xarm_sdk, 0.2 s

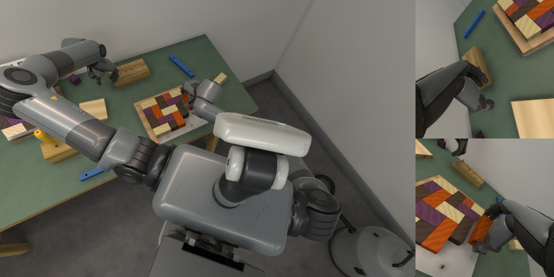R 465 229 95, 2 2 -100, 67 74 3, 68, tips 17 5 124, 27 89 125, 6 89 124, -14 43 56. L 422 611 93, -18 27 -95, -85 45 29, 45, tips 17 -16 124, 26 -78 125, 6 -78 125, -13 -40 66. Base. Camera -48 62 905, 41 4 -91, 31 -95 10
right.set_servo_cartesian([465.4, 229.4, 95.5, 178.2, 0.0, 137.7])
right.set_gripper_position(600)
right.move_thumb(16.8, 5.1, 124.2)
right.move_index(27.4, 89.3, 125.0)
right.move_middle(5.6, 89.4, 124.4)
right.move_ring(-13.5, 42.5, 56.1)
left.set_servo_cartesian([421.6, 610.7, 92.7, 163.0, 8.4, -120.4])
left.set_gripper_position(398)
left.move_thumb(16.7, -16.2, 123.8)
left.move_index(26.3, -77.6, 124.9)
left.move_middle(5.6, -77.7, 124.6)
left.move_ring(-13.1, -40.1, 66.2)
base.move(0.0, 0.0, 0.0)

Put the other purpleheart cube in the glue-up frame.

right.set_servo_cartesian([465.6, 229.3, 95.5, 178.2, 0.0, 137.8])
right.set_gripper_position(472)
right.move_thumb(17.2, 16.2, 124.3)
right.move_index(27.5, 83.1, 125.2)
right.move_middle(5.6, 84.1, 124.3)
right.move_ring(-13.4, 42.2, 56.4)
left.set_servo_cartesian([419.2, 663.4, 90.6, 164.5, 11.9, -118.9])
left.set_gripper_position(401)
left.move_thumb(16.8, -16.9, 123.8)
left.move_index(26.2, -77.8, 124.9)
left.move_middle(5.6, -77.1, 124.6)
left.move_ring(-13.3, -40.0, 66.3)
